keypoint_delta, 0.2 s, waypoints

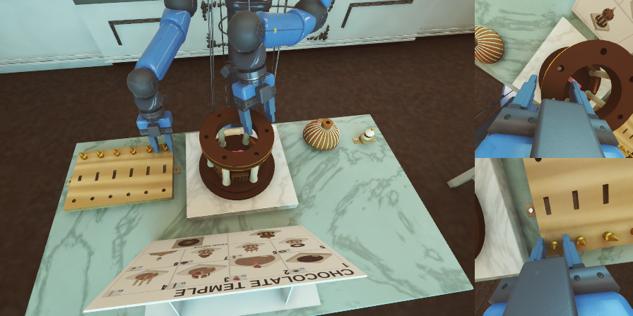R -239 617 428, 4 97 -26, -99 0 -13, 36. L 62 466 405, 19 94 -29, -81 -1 -59, 66. Base. Camera 635, 0 85 53, 100 -1 0

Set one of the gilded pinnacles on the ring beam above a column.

R500500500474500496526500503 L500500500 B500500500
